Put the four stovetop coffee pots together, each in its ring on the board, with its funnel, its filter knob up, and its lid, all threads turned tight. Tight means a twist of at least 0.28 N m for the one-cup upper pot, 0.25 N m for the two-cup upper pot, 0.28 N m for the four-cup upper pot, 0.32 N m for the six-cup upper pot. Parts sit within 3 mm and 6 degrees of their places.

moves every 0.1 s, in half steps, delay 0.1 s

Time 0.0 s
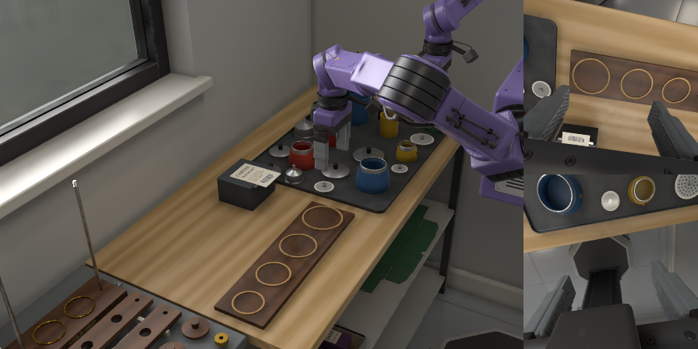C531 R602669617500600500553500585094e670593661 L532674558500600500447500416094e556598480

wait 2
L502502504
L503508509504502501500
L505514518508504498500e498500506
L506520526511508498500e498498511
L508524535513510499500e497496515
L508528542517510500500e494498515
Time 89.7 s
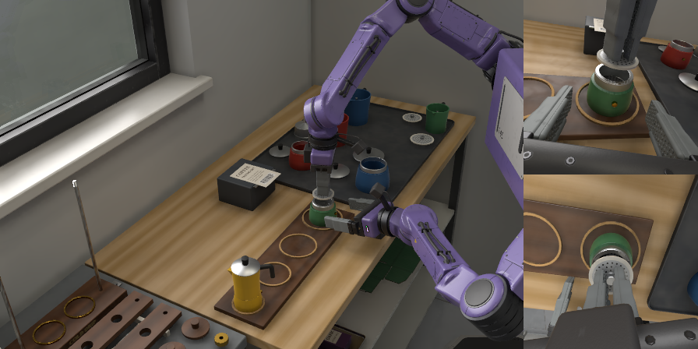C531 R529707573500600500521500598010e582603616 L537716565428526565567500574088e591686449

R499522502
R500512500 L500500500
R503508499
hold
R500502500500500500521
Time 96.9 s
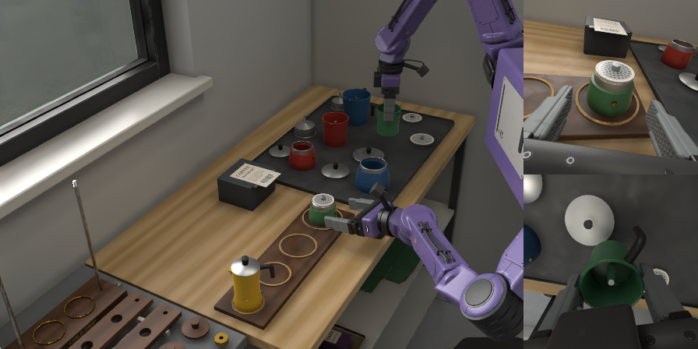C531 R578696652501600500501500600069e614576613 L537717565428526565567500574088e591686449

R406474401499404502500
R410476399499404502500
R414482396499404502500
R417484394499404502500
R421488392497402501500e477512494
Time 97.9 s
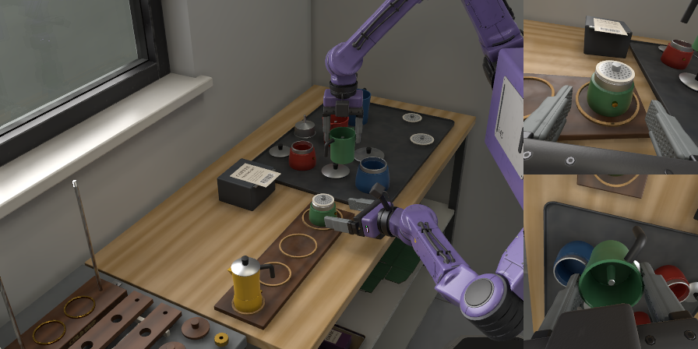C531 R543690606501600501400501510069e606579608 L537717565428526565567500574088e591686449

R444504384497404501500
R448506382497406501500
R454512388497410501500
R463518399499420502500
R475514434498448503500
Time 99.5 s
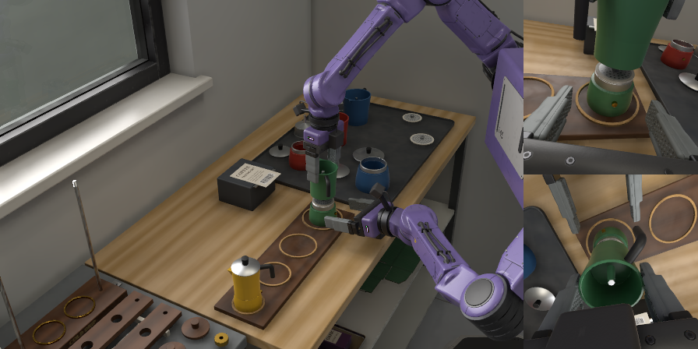C531 R529694573500600500432500426069e591591603 L537717565428526565567500574088e591686449

R501530498 L464514534
R500538500501500498500 L452518545
R499534502e486516488 L453518543
R500524500e492510490 L467512531
R501514498499500502500e496506495 L481506516
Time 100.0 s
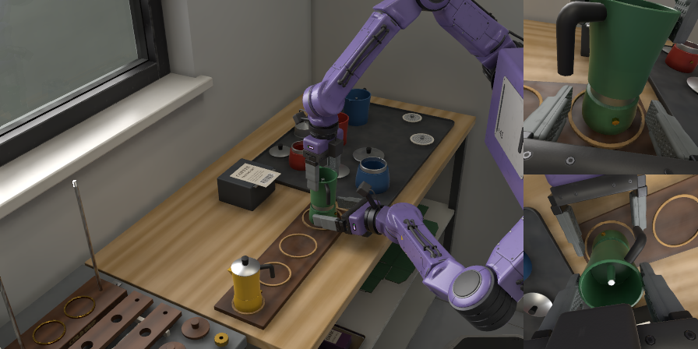C531 R528701573500600501432501426069e588594601 L528720573428526565567500574088e587687459

Re498502499
L499500502500500500460
L500500500500500500460
L500500500500500500460
L500500500500500500490
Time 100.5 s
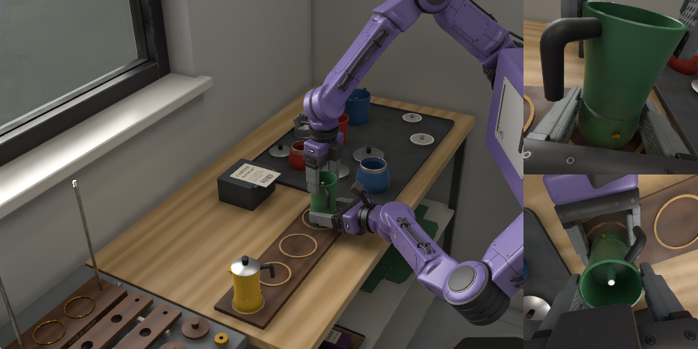C531 R529702573500600500432500426069e588594601 L527720575428526565567500574068e586688459

R500500500500506500500 L500500500500500500490
R501502498500544500500 L500500500500500500490
R501502498500586500500
R499502497500616500500
R498502499500624500500
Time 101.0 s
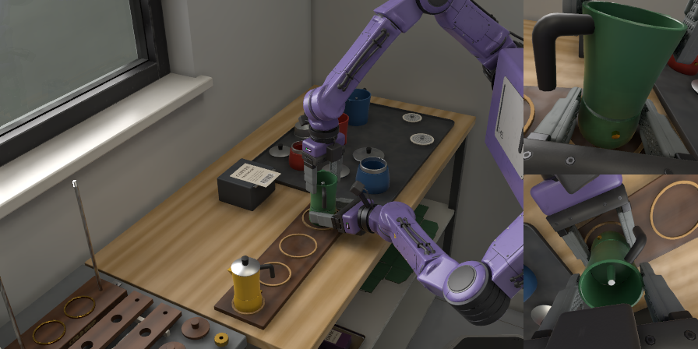C531 R529702573500600500416500445069e589593598 L527720575428526565567500574068e586688459

R498502499500626500500
R498502499500624500500e506502470
R498502499500624500500e501502488
R498502499500626500500e497502501
R497502501500626500500e498502503
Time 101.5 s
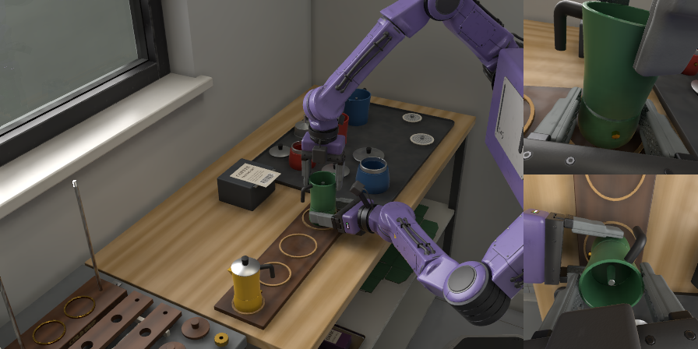C531 R528702573500600500409500541069e591593590 L527720575428526565567500574068e586688459

R497502501500626500500e498502503
R497502501500624500500e498502503
R497502501500624500500e501502496
R499502502500624500500e501502496
R499502502500626500500e499500497
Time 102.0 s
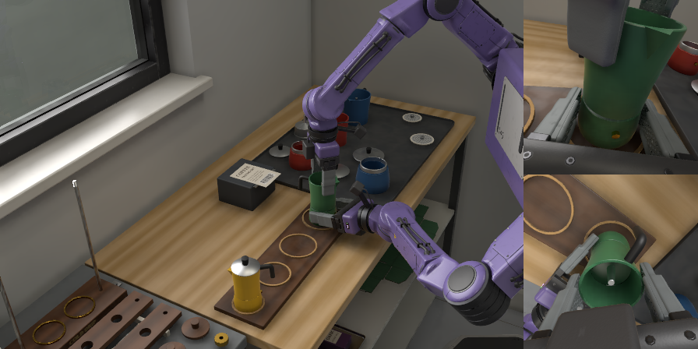C531 R528702573500600500486500599069e590593590 L527720575428526565567500574068e586688459

R499502502500626500500e499500502
R499502502500626500500e499500502
R499502502500624500500e499500502
R500502500500624500500e499500502
R500502500500624500500e501500503
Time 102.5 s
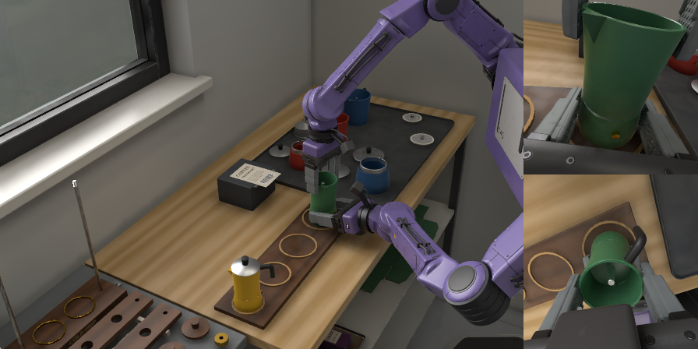C531 R528702573500600500576500565069e591593590 L527720575428526565567500574068e586688460

R500502500500624500500e501500498
R500502500500624500500e501500496
R500502500500626500500
R500502500500626500500e507502476
R500502500500618500500e504502483
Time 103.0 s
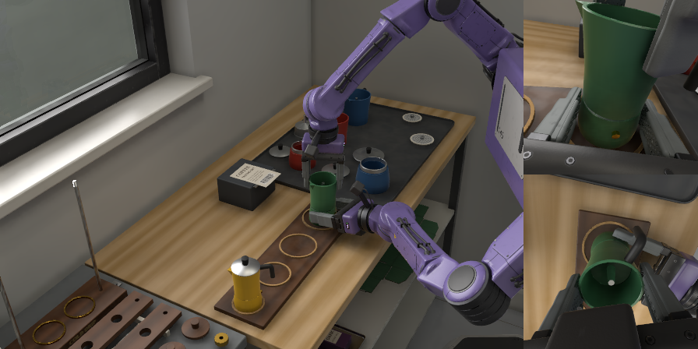C531 R528702574500600500595500470069e591593588 L527720575428526565567500574068e586688459

R500502500500578500500
R500502500500536500516
hold
hold
R500500500500500500500
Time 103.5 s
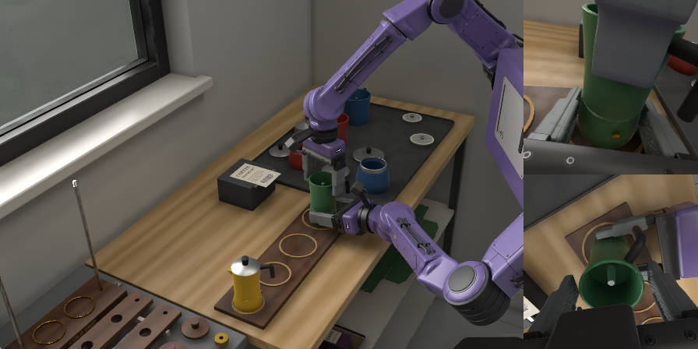C531 R529702573500600500565500424085e592593586 L527720575428526565567500574068e586688459

R500498500
R500484500
R500470500
R500460500
R500462500500492500500
R498474499500456500500e503488527
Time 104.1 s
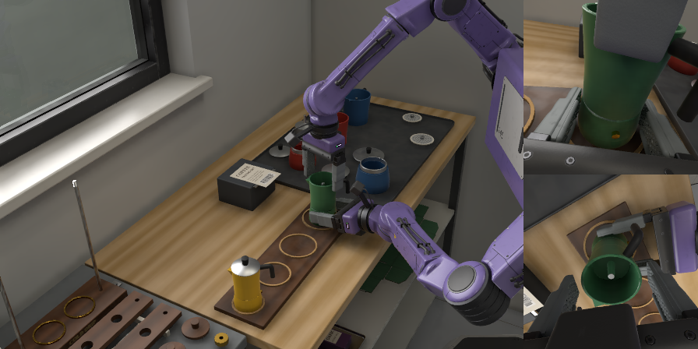C531 R528698573500600500565500424085e594591586 L527720575428526565567500574068e586688459

R498488499500414500500e492494543
R500498500500388500500e485500553
R500500500500380500500
R500500500500378500500
R500500500500378500500
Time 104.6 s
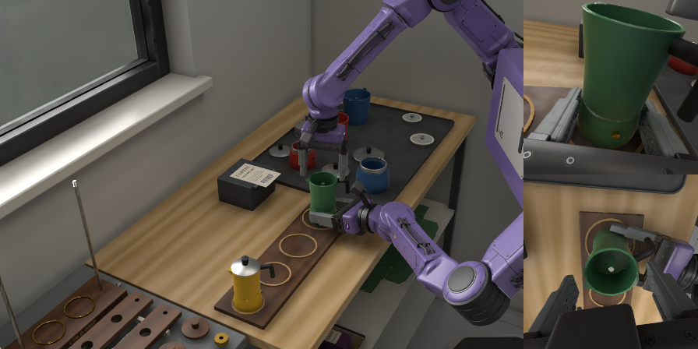C531 R528695573500600500599500488085e592590597 L527720575428526565567500574068e586688459

R500500500500378500500e482512558
R500500500500378500500
R500500500500378500500
R500500500500378500500e484522555
R500500500500378500500
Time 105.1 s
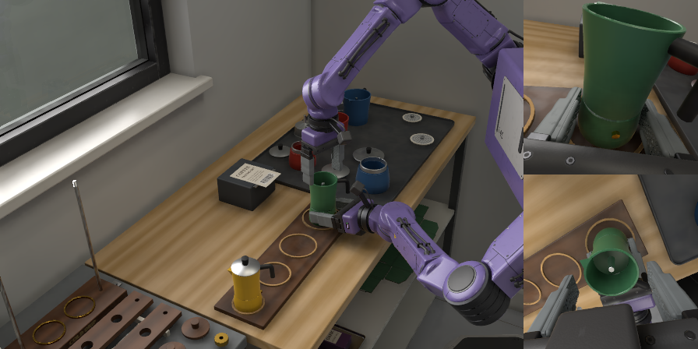C531 R528695573500600500571500570085e589593608 L527720575428526565567500574068e586688459

R500500500500380500500e484530555
R500498500500380500500
R501500498500378500500
R500500500500378500500e485534546
R501500498500378500500
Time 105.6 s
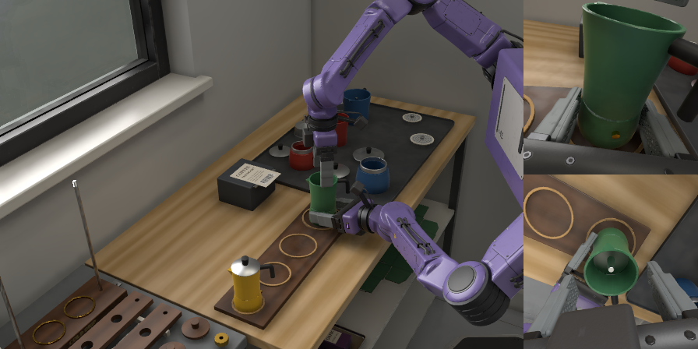C531 R528694573500600500471500596085e585601622 L527720575428526565567500574068e586688459

R500500500500378500500
R500500500500378500500e489540536
R500500500500378500500
R500500500500380500500
R500500500500378500500e490540529
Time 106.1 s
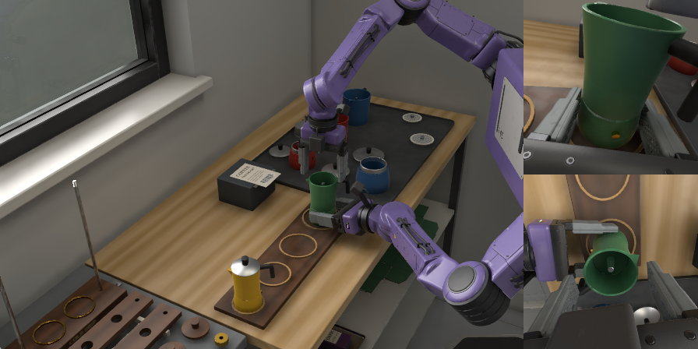C531 R528694573500600500407500537085e583608629 L527720575428526565567500574068e586688459

R500500500500378500500
R500500500500378500500
R500502500500378500500e494540523
R502502501500378500500
R500500500500378500500
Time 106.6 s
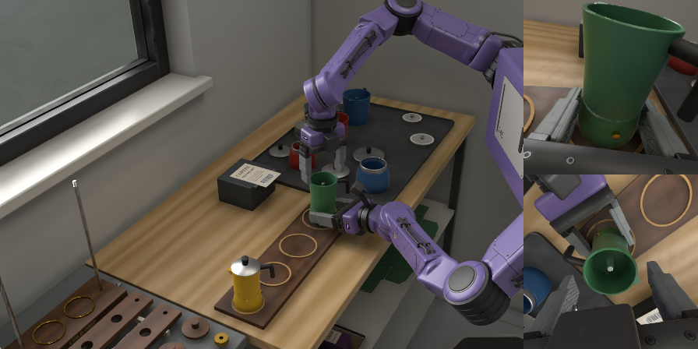C531 R528694573500600500424500435085e580619636 L527720575428526565567500574068e586688459

R500500500500378500500e496538517
R501500498499386502500
R500500500499422502500
hold
hold
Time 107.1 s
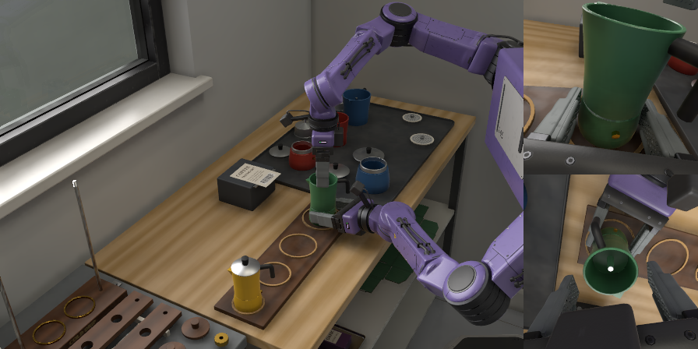C531 R528695573500600500494500400085e580625638 L527720575428526565567500574068e586688459

hold
R500526500
R500548500
R503548499
R501526498500500500500
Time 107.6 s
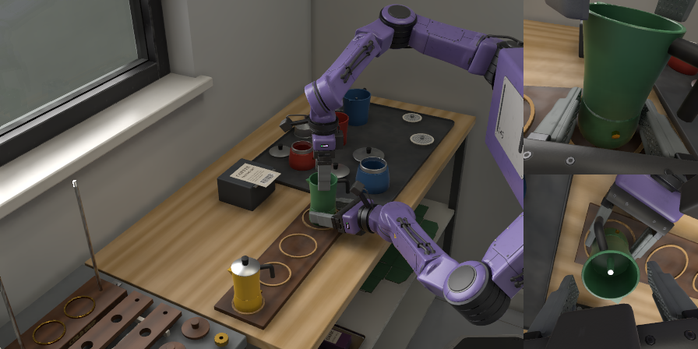C531 R528700573500600500498500400085e579627638 L527720575428526565567500574068e586688459

hold
R500502500500500500460
R500500500500500500460
R500500500500500500460
R500500500500500500490
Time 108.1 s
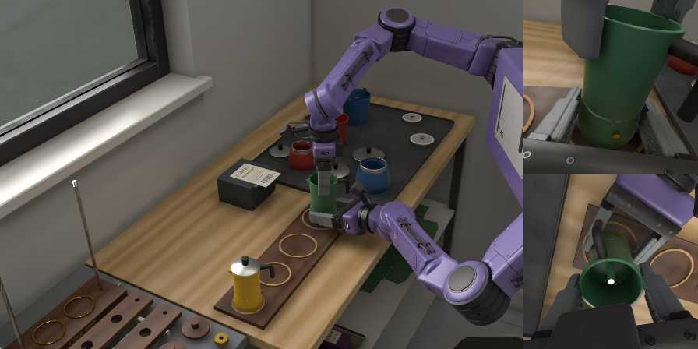C531 R528702573500600500498500400069e579628638 L527720575428526565567500574068e586688459

R500500500500506500490
R500500500500542500490e499496497
R500500500500584500500
R500500500500612500500
R500500500500620500500e501468484
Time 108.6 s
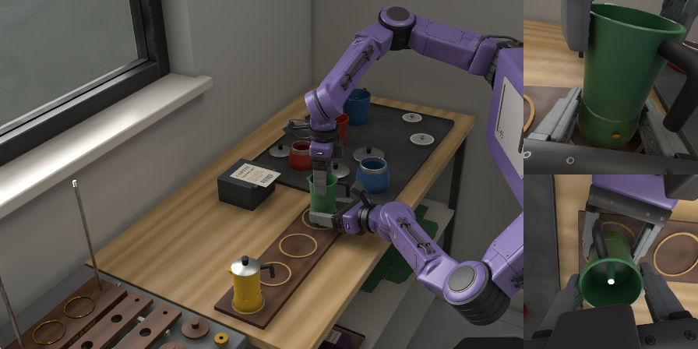C531 R528702573500600500456500410069e579625637 L527720575428526565567500574068e586688459

R500500500500620500500
R500500500500620500500
R500500500500620500500e502466480
R498500499500622500500
R498500499500622500500e503468478
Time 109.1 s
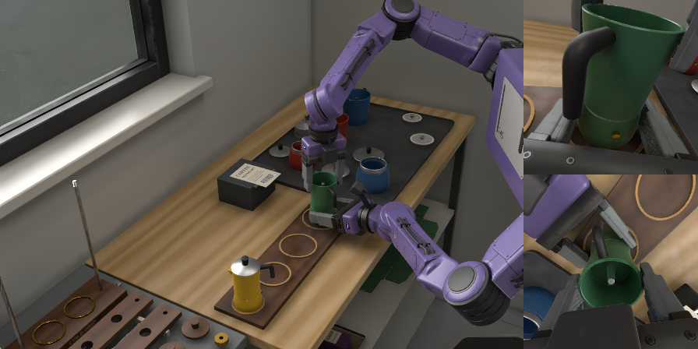C531 R528702573500600500401500487069e580617632 L527720575428526565567500574068e586688459

R498502499500620500500
R500502500500620500500
R500502500500620500500e507464468
R500502500500620500500
R500502500500620500500e507468466
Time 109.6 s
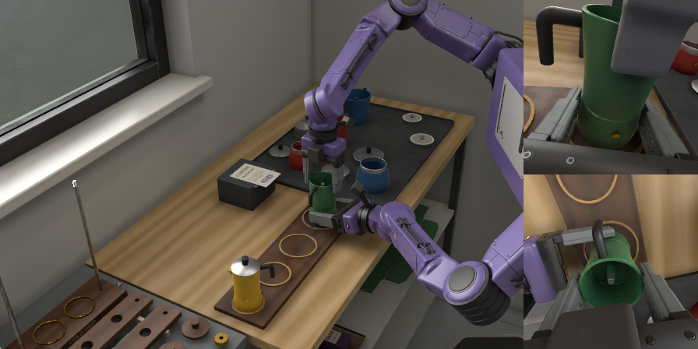C531 R528702573500600500427500568069e581610627 L527720575428526565567500574068e586688459

R500502500500620500500
R498502499501620498500
R498500499501620498500e509470455
R498500499500620500500
R500502500500622500500
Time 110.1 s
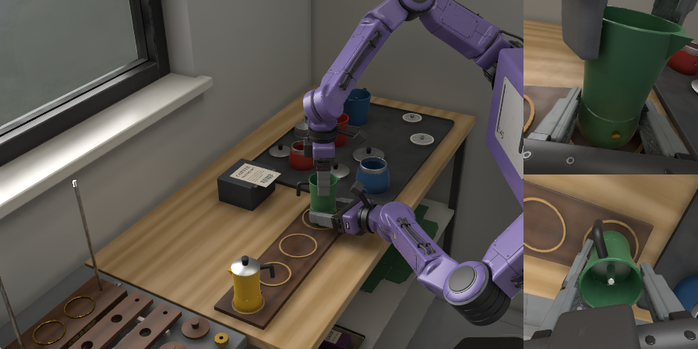C531 R528702573501600500524500597069e583601616 L527720575428526565567500574068e586688459

R500502500500622500500
R498502499500620500500e512478450
R498500499502616501500
R500500500502602501500
R500500500502586501500
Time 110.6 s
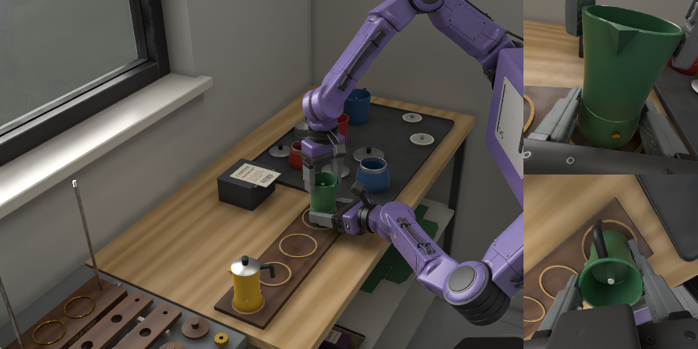C531 R528702573500600500593500537069e587595604 L527720575428526565567500574068e586688459

R500500500500576500500e509492470
R500500500500574500500
R499500502500574500500
R499500502502570501500
R498500499502548501500
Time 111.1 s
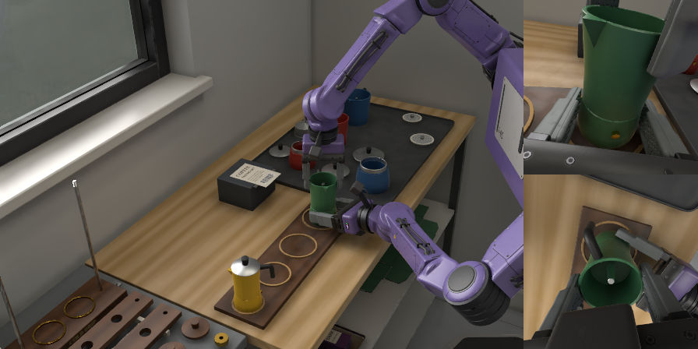C531 R529702573500600500599500486069e588594598 L527720575430526566568500573069e586687459

hold
R500500500
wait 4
R501500503
hold
hold
R501500503500504500516 L498500499501496498512
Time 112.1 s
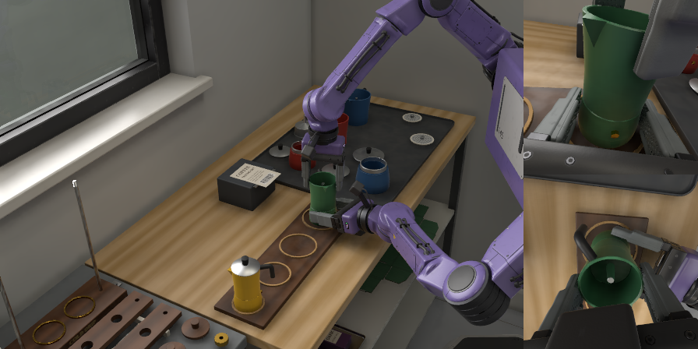C531 R528702573500600500596500472069e589593595 L527720575429526566568500573069e586687459

hold
hold
hold
R502486501
R499460504
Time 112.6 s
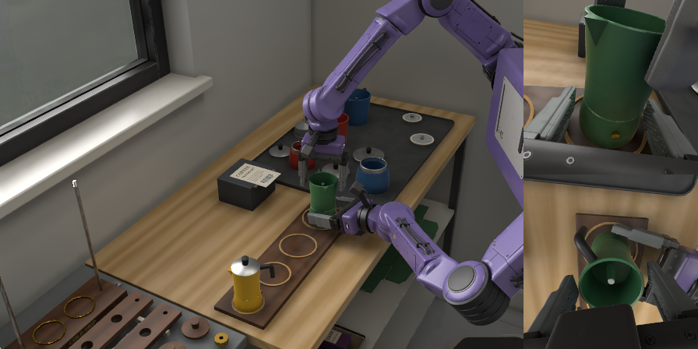C531 R528702574500600500596500470085e589593595 L527720575429526565567500574081e586687459

R494446523500494500500e517478529 L500492500
R488452550501484498500 L500478500
R479472583503474499500 L500466500
R468490609506466499500 L499464502
R465502624506462499460 L499470502
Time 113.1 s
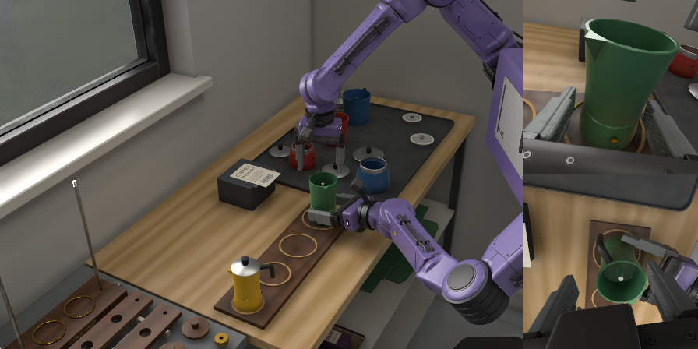C531 R526693584500600501598500481085e591590605 L527716575429526565567500574081e584685458

R465510629506460499460e484524576
R465514631507462500460e485528577 L500494500
R465518631507462500483
R465520629506462502500 L500500500500500500460
R465524629506460502500 L500500500500500500460
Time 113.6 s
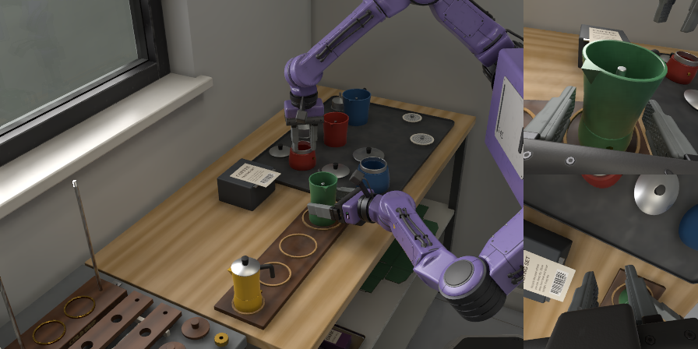C531 R518695611500600505600500510035e588595619 L527713575429526565567500574081e584684458

R463530628508460503500 L500500500500500500460
R464536626508462503500 L500500500500500500490
R465544621506462502500e488564560 L500500500500500500490
R466550620505464503500e486572559 L500500500500500500490
R466558615505464503500e486580551
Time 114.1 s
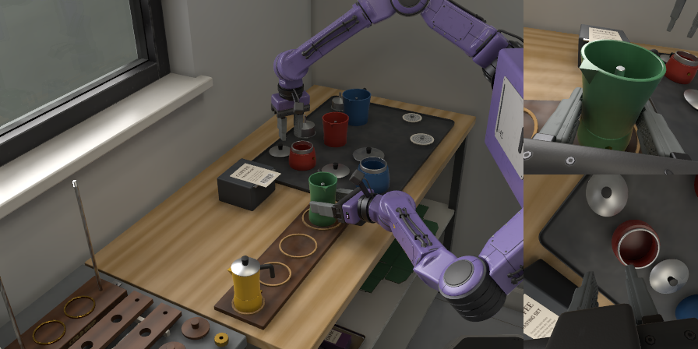C531 R509704644496600509590499543035e585611637 L527713575429526565567500574062e584684458

R466564613507466505500
R473554588505472503500
R483532549
hold
hold
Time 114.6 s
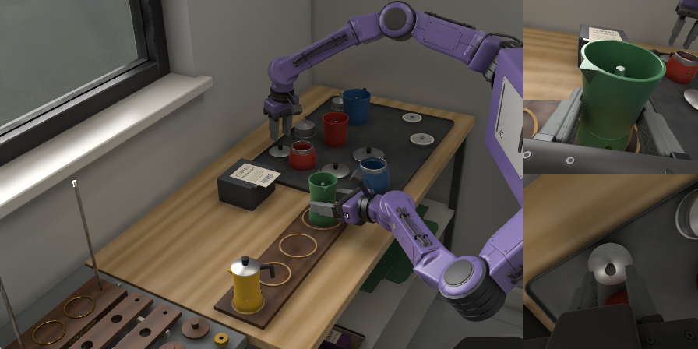C531 R504715664493599511579499561035e582625642 L527713575429526565567500574062e584684458

R501500496501500503500
R499500497
hold
R498498499
hold
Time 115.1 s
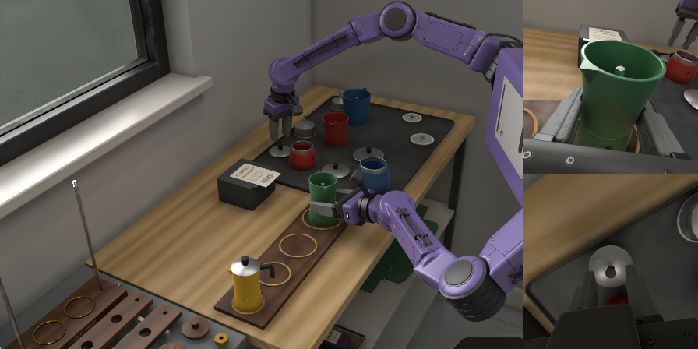C531 R503715663491599511579500561035e582624642 L527713575429526565567500574062e584684458

hold
R497500498
hold
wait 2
R500514500
R502528501
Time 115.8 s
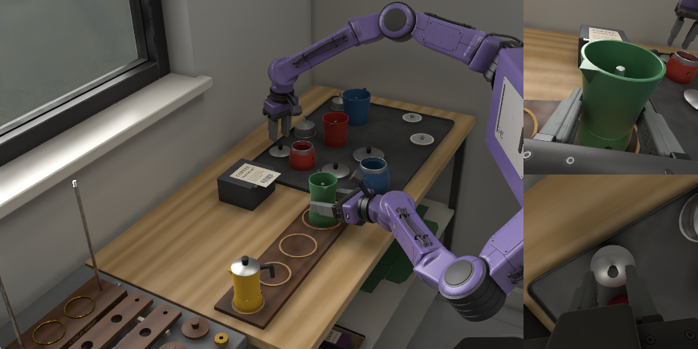C531 R503715663491599511579500561035e582625642 L527713575429526565567500574062e584684458

R502538501
R502538501
R500528500
R500516500
R500508500
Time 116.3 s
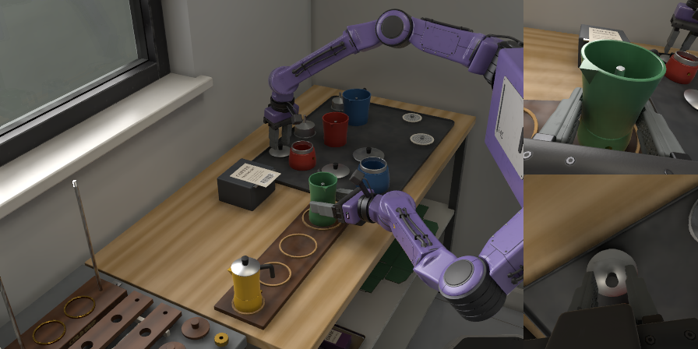C531 R503723663491599511579500561035e580629641 L527713575429526565567500574062e584684458

R502502501500500500464
R500500500
hold
hold
R500496500
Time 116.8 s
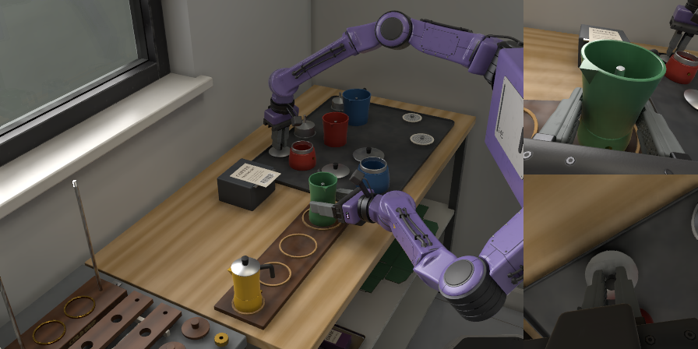C531 R503723663491599511579500561014e580629641 L527713575429526565567500574062e584684458

R501480498
R502460497500498500500
R504430488500492500500
R507408476500484500500
R512404450500466500500e535424509
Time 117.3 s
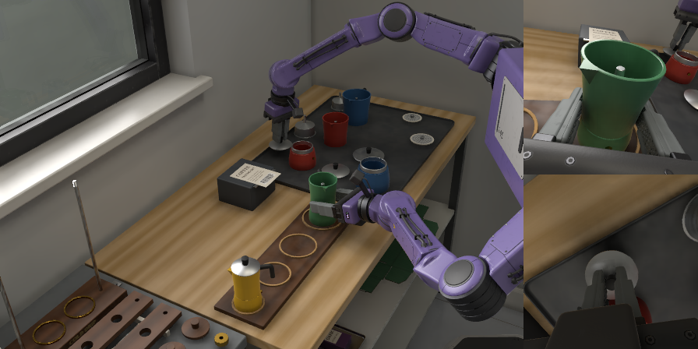C531 R503714662491599511577500563014e582624642 L527713575429526565567500574062e584684458

R520414422499448497500e541428511
R527434390499428497500
R533450372499416497500
R538462361498408499500
R538462356498406499500e527468504
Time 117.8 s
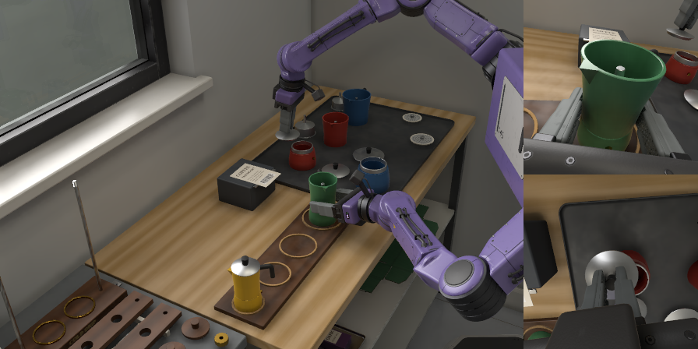C531 R509698640487599506538500593014e591608643 L527713575429526565567500574062e584684458

R538464356500406500500e520478502
R538464356500406500500e511486498
R538464356498406499500e502490494
R541468356499406497500e494496488 Le507506500
R541474356498406499500e484502481
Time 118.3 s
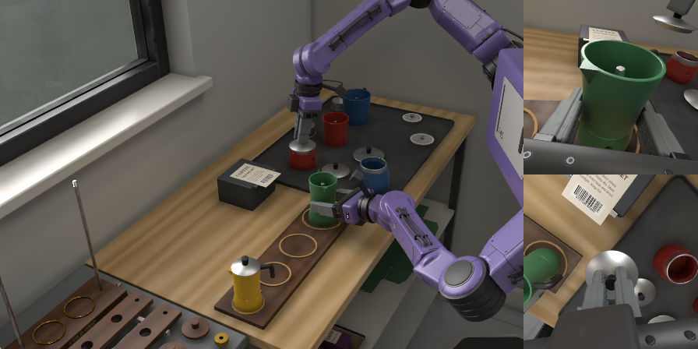C531 R519689604487599495457500590014e595601642 L527713575429526565567500574062e584684458

R542484354498404499500e475508473
R542494354498404499500e466514464
R541502363500410500500e462518459
R528504407498438499500
R513502456
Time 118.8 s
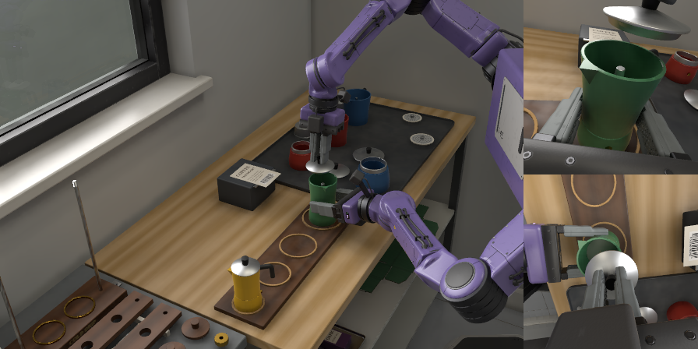C531 R527687575494599489410499544014e589603636 L527713575429526565567500574062e584685458

R502500489497492501500
hold
hold
R499516502
R499532502
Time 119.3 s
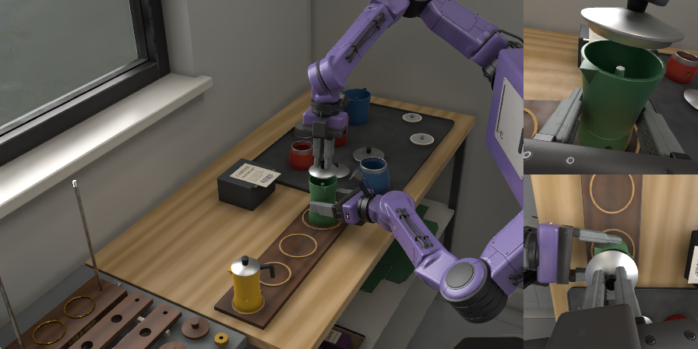C531 R528688572494599487407500538014e587605635 L527713575429526565567500574062e584685458

R499534502
R499524502
R500512500
R500508500
R500504500
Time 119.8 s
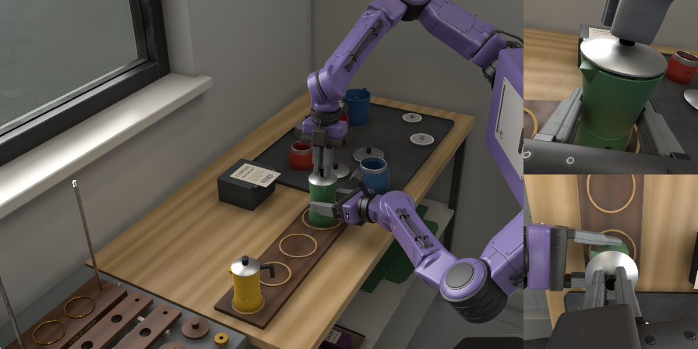C531 R528693572495599487407500538014e586606634 L527713575429526565567500574062e584685458

R500502500500500500521
hold
hold
hold
R500496500
R499480504
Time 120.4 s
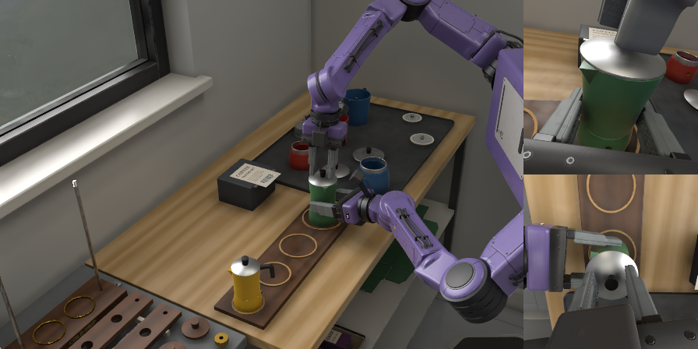C531 R528693572495599487407500538035e586607634 L527713575429526565567500574062e584685458

R499464516501500498540
R495462545503500499540
R491476576504500498537 L498498499
R488496609507500497500e526514557 L498488496
R486508629507500497500 L494478491500498500500
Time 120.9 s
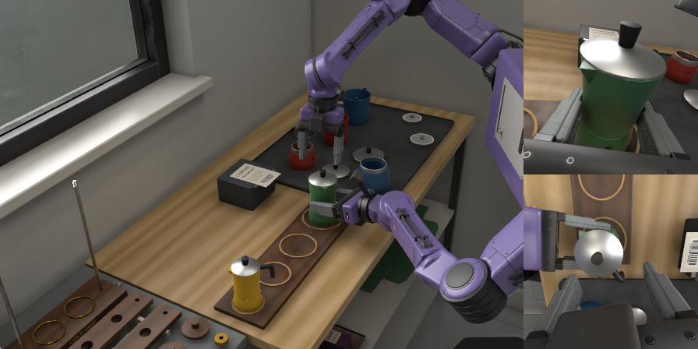C531 R526687585495599489407500538076e591605641 L527713574429527565567500574062e584684458

R484518640508500496500 L482474473501494503500
R484522642508500496500 L469480450502490501500
R484530640509500497500e523532548 L455486425502486501500
R484538635508500498500 L446490409502482501500
R486548633508500498500 L441494403500480500500
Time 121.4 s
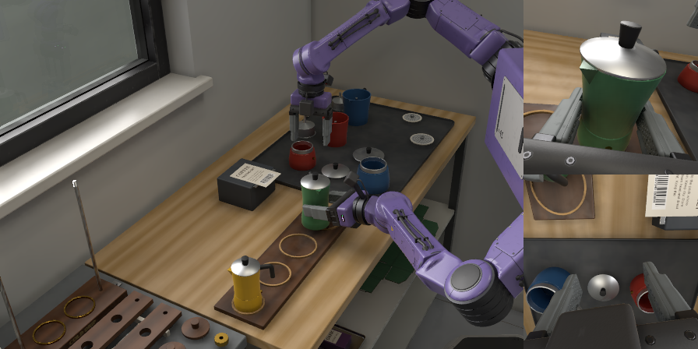C531 R523693617498600495407500538076e596613653 L519709562423526559561499580062e585680450

R487558632507502497500 L441496403500480500500
R487566627507502497500 L441496403500482500500
R488570616507500497500e496546517 L441494403501482503500
R491548576506500499500e493536510 L441494403501482503500
R496522534 L441496403500480500500
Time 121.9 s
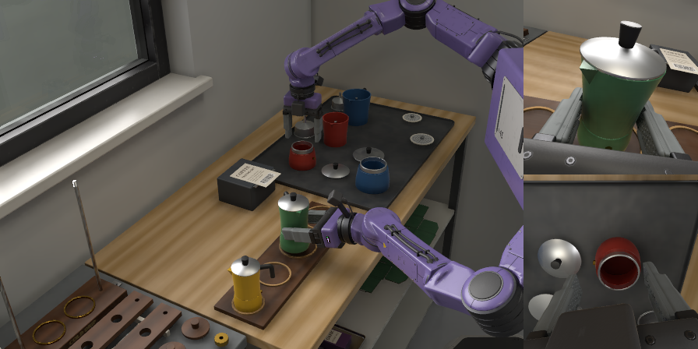C531 R520706643501600499408501538076e597620658 L506709542416526548549500587062e588677442

R498502506 L442496401500480500500
R501498498502500501500 L446494406500482500500
L466496437
L483496471499494502500
hold
